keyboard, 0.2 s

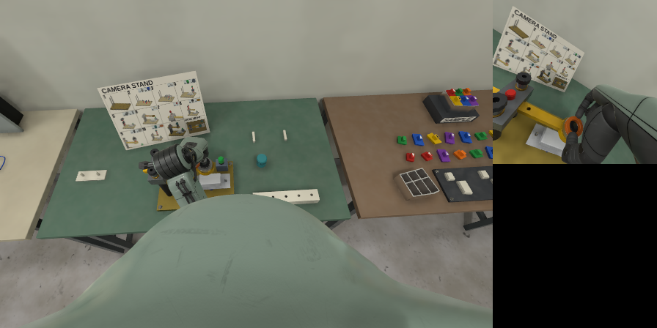R -181 695 389, 0 100 0, 11 0 99, 19, tips 22 29 129, 23 81 130, 8 54 75, -13 51 68. Base. Camera 942, 0 87 49, 100 0 0

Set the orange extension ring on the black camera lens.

> d17 w18 x15
